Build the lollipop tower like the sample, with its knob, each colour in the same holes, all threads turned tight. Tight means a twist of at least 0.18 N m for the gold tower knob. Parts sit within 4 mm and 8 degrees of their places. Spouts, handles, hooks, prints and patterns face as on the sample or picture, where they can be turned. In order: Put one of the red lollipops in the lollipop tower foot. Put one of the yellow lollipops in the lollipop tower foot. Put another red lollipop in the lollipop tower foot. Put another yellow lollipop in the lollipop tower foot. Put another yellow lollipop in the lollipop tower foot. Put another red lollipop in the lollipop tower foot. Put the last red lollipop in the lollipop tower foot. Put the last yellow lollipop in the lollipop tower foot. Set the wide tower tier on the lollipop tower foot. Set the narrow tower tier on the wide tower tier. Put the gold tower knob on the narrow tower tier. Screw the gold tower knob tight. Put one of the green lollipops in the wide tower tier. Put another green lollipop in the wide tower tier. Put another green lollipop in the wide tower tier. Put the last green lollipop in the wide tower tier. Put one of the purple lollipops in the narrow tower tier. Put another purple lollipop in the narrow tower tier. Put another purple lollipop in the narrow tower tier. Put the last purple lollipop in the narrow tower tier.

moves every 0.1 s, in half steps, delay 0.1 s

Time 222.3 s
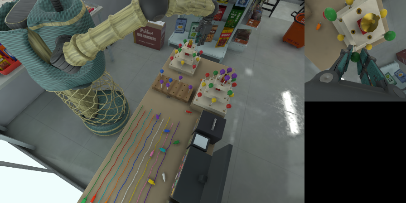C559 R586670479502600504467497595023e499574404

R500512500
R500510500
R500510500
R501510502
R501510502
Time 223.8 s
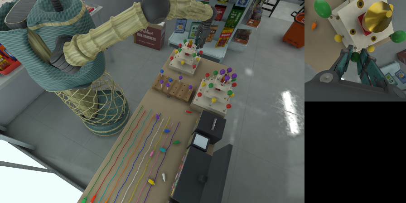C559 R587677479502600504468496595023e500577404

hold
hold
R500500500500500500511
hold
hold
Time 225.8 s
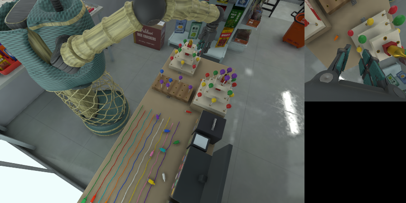C559 R585665452501600503468497595034e494567385

R452498438498500501500e469468444
R443500439e465466444
R443502446498500501500e465468449
R449506456e473476458
R454516460e478484464
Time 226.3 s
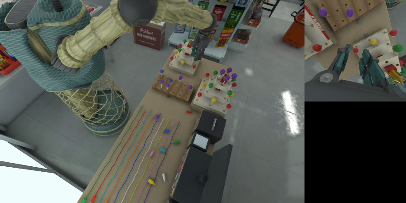C559 R571666436501600503468498595034e486558369

R452532457498500501500e479488463
R444544448e479492459
R439552441498500501500e480494456
R443554439e482496457
R452546445498500501500e487500464
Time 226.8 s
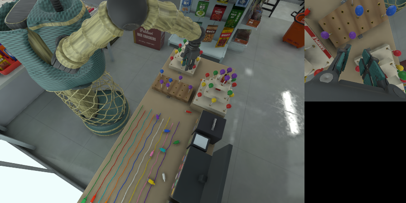C559 R557677422501600502468499595034e479554358

R464538459
R481530477
R493520493
R499512498
R500506500
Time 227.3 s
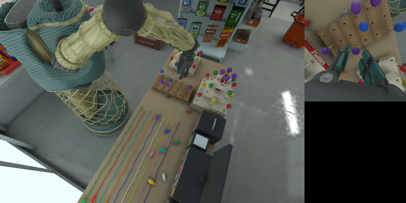C559 R550685415501600501468499595034e477555352

hold
hold
hold
R500510500
R498522501499500503500
R499532503
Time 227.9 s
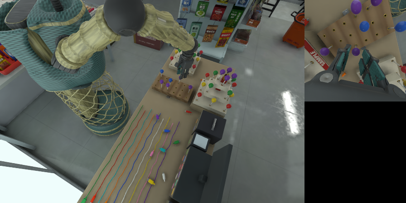C559 R550687415501600501468499595034e478555353

R501534502500500500500
R500526500
R498516501
R498510501
R498506501
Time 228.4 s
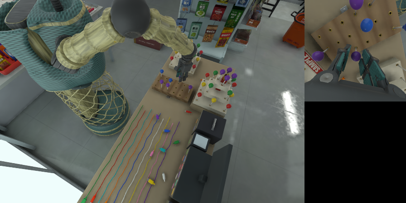C559 R550694415500600501468499595034e481558355

hold
hold
R500498500500500500486
hold
hold
hold
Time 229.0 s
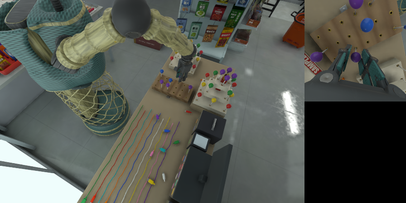C559 R550695415500600501468499595024e482559355

R501492502
R501480502500500500496e492496491
R500460500e483486487
R498440501e474476485
R502428518500506500500e475470502
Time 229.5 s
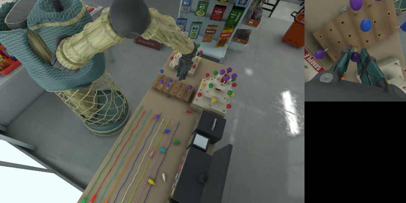C559 R550690415500600501468499595023e480557353

R508430547499516498500e484468531
R512436568497524499500
R514434579499528498500
R514430579500530500500
R512428580502530499500
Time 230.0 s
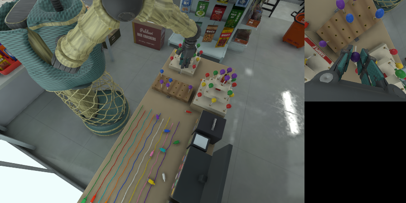C559 R553672428501600500484500599023e475548363

R512430580501528497500e488474564
R514432579499528498500e490478563
R516434578501528497500e489480566
R514438574501528497500e488482564
R510446569501526497500
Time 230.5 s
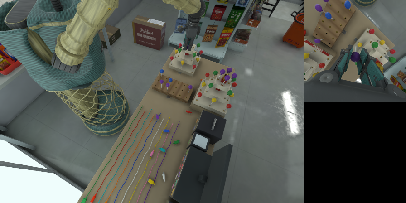C559 R556653449502600500511500599023e472541382

R512458564502522499500
R510472557500520500500
R509484551500518500500
R507494545501516497500
R507502541501516497500
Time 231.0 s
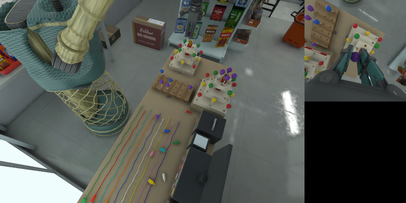C559 R559643466502600499532500595023e471539397

R506514539502516499500
R507526538502514499500e513516532
R505528527500510500500e512516523
R503524512e509510514
R499516503e505504504
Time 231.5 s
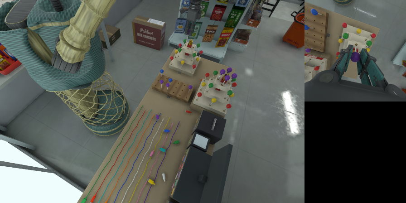C559 R561647476503600499544500590023e473542407

R499510498e502502499
Re499500498
R500502500
hold
hold
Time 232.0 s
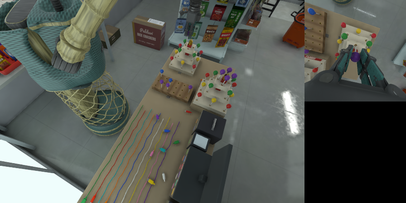C559 R561650476503600499544499590023e474543408

hold
hold
hold
R499498498
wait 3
R498500501499500498500
R498504501
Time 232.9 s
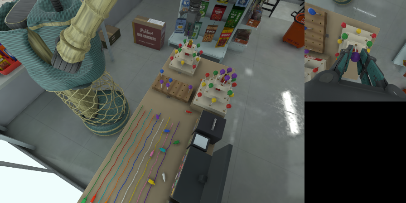C559 R561650476503600499544499590023e474543408

R498508501499500498500
R498510501
R500510500
R500510500
R498512501
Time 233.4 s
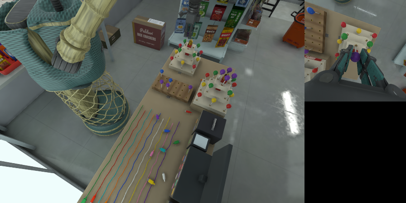C559 R561652476504600498544500590023e474543409

R498512501
R498510501
R500510500
R499510498
R499510498
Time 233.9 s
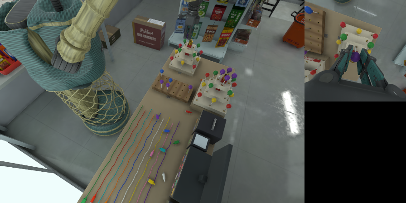C559 R561655476504600498544500590023e475544410

R501508497
R501508497
R501510497
R500510500
R500510500
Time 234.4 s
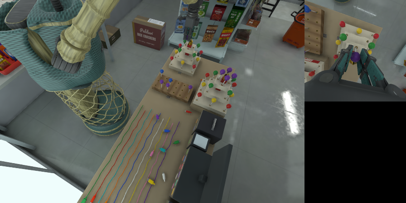C559 R561658475505600499544499590023e475545409

hold
hold
R499504498498500501510
R499504498498500501508
hold
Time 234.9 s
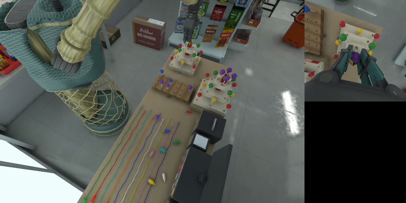C559 R561659475504600498544500590028e476545410

hold
R498496501
R500484500e499496494
R500472500e494492490
R498464497e488488489
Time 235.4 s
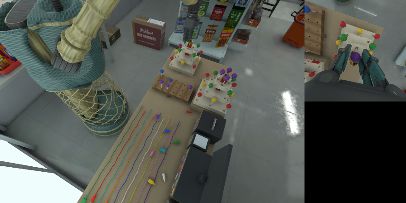C559 R561658475504600498544500590031e476545410

R494460490500500500503e483484485
R488462474e480478472
R483470461
R480480453
R480490453
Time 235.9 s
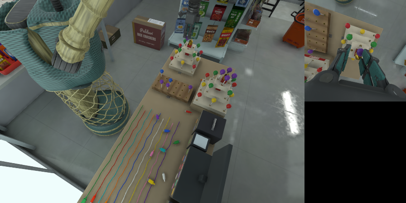C559 R559649470504600498544500590034e471540404

R477500453501500502500
R477508448
R474520440e488490455
R470532434e488492451
R465542425499500503500e489492448
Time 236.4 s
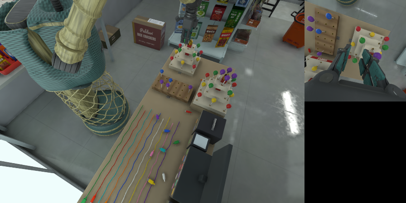C559 R553650456504600499544499590034e466535393

R462546417e489494445
R463548415501500502500
R462548413
R461548416
R461550416499500503500
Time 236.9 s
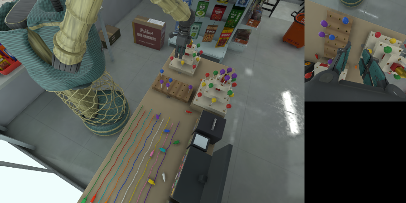C559 R543662433503600500544499590034e462533378

R461550416e491506444
R462548413
R463548415501500502500
R463546422
R467542433
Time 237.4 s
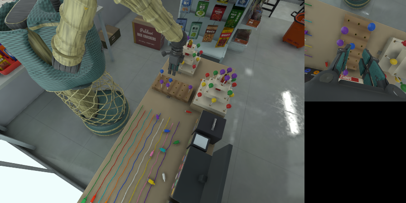C559 R532676410502600500544499590034e459535363

R476534447498500501500e498508471
R486526471e505508482
R495520489e511506498
R499512498e509504506
R498506501e504502507
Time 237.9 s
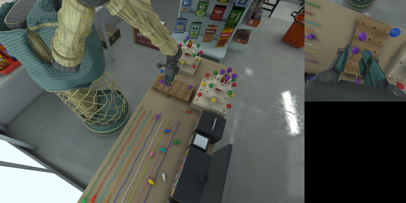C559 R527685398501600501544499590034e459537357

R498502501
hold
hold
hold
hold
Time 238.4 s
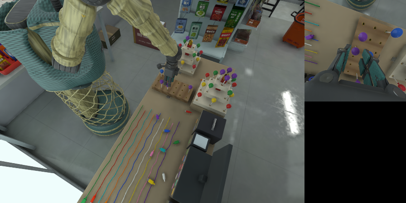C559 R526686398501600500544500590034e460537357

R501510502
R501522502
R501530502501500502500
R498532501
R497526499
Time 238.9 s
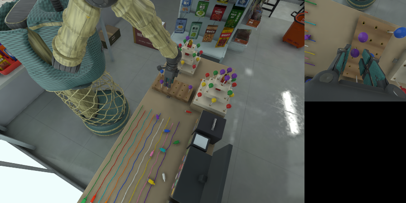C559 R527691398500600501544499590034e463539359

R500518500
R501510502
R498506501
hold
hold
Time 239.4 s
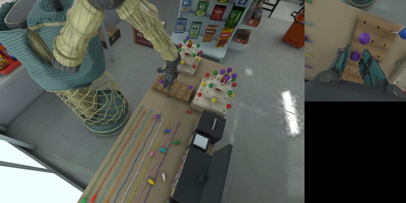C559 R526695398500600501544499590034e466541360

R501498502500500500486
hold
R500500500
hold
R500498500
R500486500500500500495
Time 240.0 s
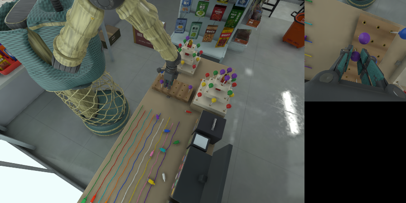C559 R527694398500600501544499590024e466541360

R500470500
R498448501e465480482
R499430503e455474477
R505420508e455474481
R512416519e460476490
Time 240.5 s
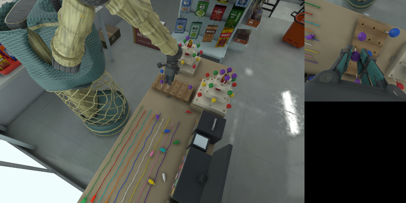C559 R527682398500600501544499590024e459536357

R515424524e469482496
R517438523e478486499
R518454524e492492505
R521468529e503498512
R528474541e515502524
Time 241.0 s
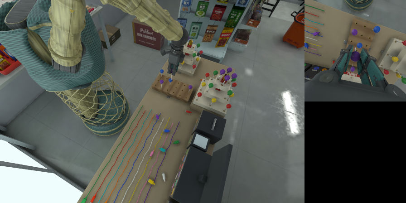C559 R531665405500600501544499590024e451532356

R537474555501500502500e524504534
R546472570e533508545
R553470580e539512551
R555470584501500502500e541514554
R557470583e541518557
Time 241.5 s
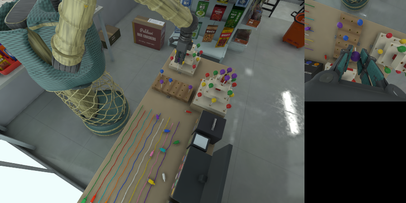C559 R543657422499600501544500590024e458533366

R557470583501500502500e539520558
R557468583e539522558
R557468583e539522558
R555470584500500500500e538526561
R553472580501500502500
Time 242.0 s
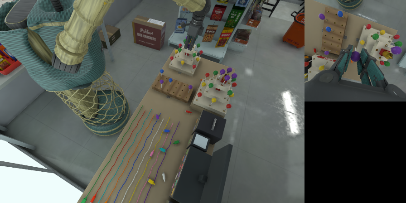C559 R559648444497600501544501590024e469538382

R551474574
R542480563
R532488551500500500500
R528496541
R525506536
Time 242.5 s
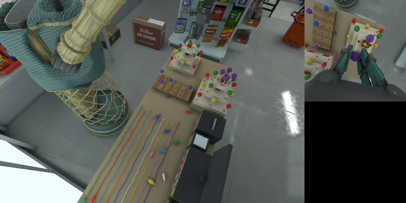C559 R571643462495600501544501590024e478546398

R523516533
R518526529
R511526517
R503522505e512514497
R499512498e508508490
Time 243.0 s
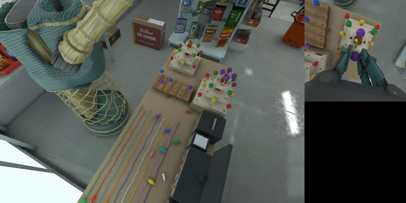C559 R576648469495600501544501590024e483552405

Re502502496
R500502500501500502500
R499500503
hold
hold
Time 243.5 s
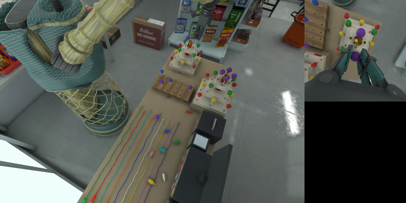C559 R576650469495600502544501590024e484554404

R498500501
R498502501
R499506503503500501500
R499508503
R500510500
R500512500
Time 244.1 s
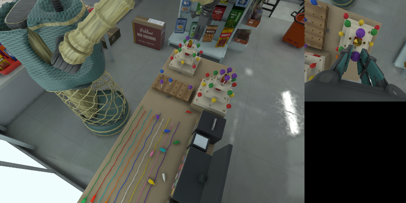C559 R575651469494600503544500590024e485554403

R498512501
R498510501
R500510500
R500510500
R499510498
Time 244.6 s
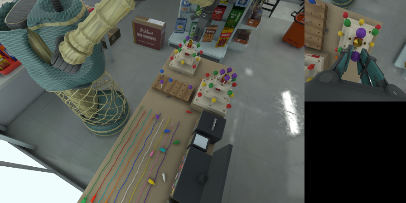C559 R575654469494600503544500590024e486555404

R499510498
R500508500
R500508500
R500510500
R500510500
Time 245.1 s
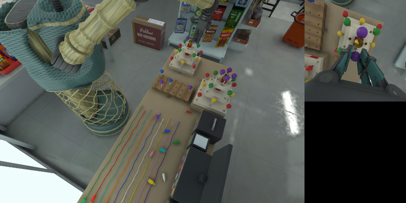C559 R575657469494600503544500590024e486556404

R500508500
hold
hold
R500504500500500500510
R500504500500500500508
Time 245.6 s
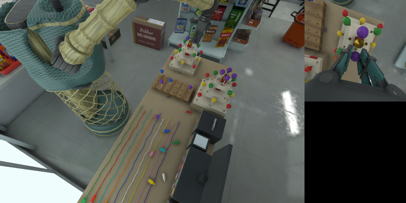C559 R575658469494600503544500590024e487556404

hold
hold
R498490501
R498478501
R498466497
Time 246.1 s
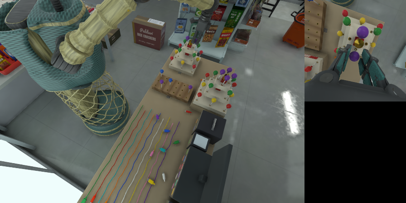C559 R575657469494600503544500590032e487556404

R494460494
R486462485500500500503
R475470471
R468476461
R465484456e473468458
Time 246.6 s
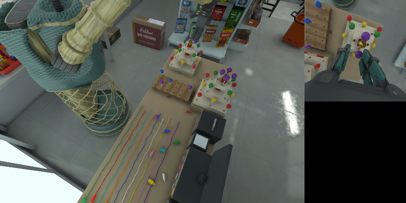C559 R571648464495600503544500590035e482550401

R464494459499500498500e475472457
R464504459e476474461
R460514455e475476464
R455524448e474478459
R451536441499500498500e474480455
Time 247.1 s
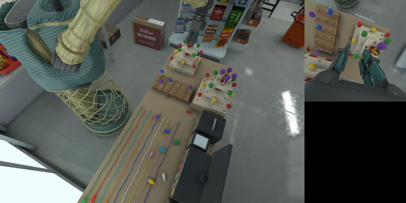C559 R561649452496600503544500590035e474542390

R444544434
R438548428
R438548428499500498500
R438548428
R438548428e473488453
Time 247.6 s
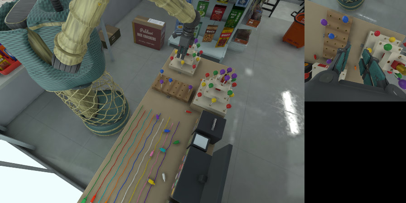C559 R545662433498600502544499590035e466537377

R438550428499500498500e476492454
R439550425
R438548428
R439546430497500499500
R446544437
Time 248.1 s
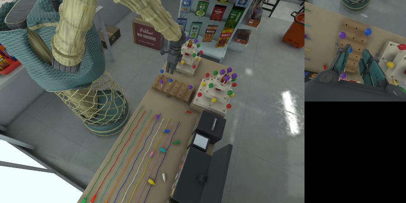C559 R528676413499600502544499590035e459534365

R455538448499500498500e488498477
R468530464
R484524482
R495518496
R498512501
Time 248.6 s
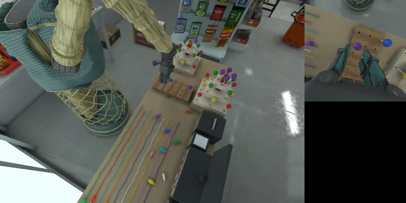C559 R519685403500600502544498590035e456533360

R500504500
hold
hold
hold
hold
